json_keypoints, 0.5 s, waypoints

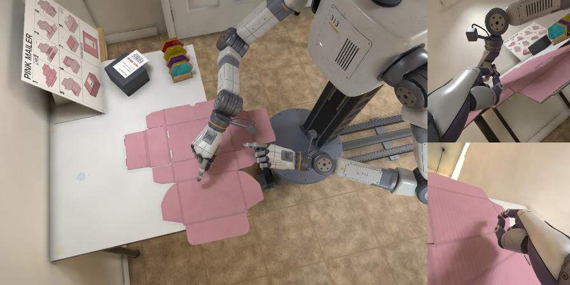R 596 35 833, 27 14 -95, 84 44 30, 0, tips 32 78 94, 29 110 121, 6 40 64, -10 38 59, -22 37 55. L 431 85 809, 57 -46 -68, -55 40 -73, 0, tips 33 -78 95, 29 -109 122, 5 -40 64, -10 -37 59, -22 -38 54. Camera 717 344 1761, -18 -36 -92, -87 49 -2
{"right": {"points": [564.0, 18.0, 947.3, 587.5, 30.7, 829.9, 604.4, 39.5, 835.9], "thumb": [32.4, 77.8, 94.1], "index": [28.9, 109.9, 121.1], "middle": [5.7, 40.1, 64.2], "ring": [-10.2, 37.9, 58.8], "little": [-22.2, 37.4, 54.7]}, "left": {"points": [362.2, 140.6, 890.9, 425.1, 89.2, 802.0, 436.1, 81.3, 816.7], "thumb": [32.7, -78.3, 94.8], "index": [29.1, -109.5, 121.8], "middle": [5.5, -40.4, 64.2], "ring": [-9.7, -37.5, 58.6], "little": [-22.1, -37.6, 54.5]}}

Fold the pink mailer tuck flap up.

{"right": {"points": [536.4, 56.4, 904.4, 552.8, 66.6, 785.5, 568.7, 77.7, 790.4], "thumb": [32.8, 78.0, 94.2], "index": [28.9, 109.4, 121.0], "middle": [5.6, 39.7, 64.8], "ring": [-10.3, 38.0, 59.2], "little": [-21.9, 37.4, 54.8]}, "left": {"points": [337.9, 264.3, 815.8, 427.5, 210.1, 756.3, 435.4, 207.1, 774.4], "thumb": [33.3, -77.7, 94.9], "middle": [5.5, -40.4, 64.1], "ring": [-9.8, -37.5, 58.5], "little": [-21.7, -37.4, 54.4]}}
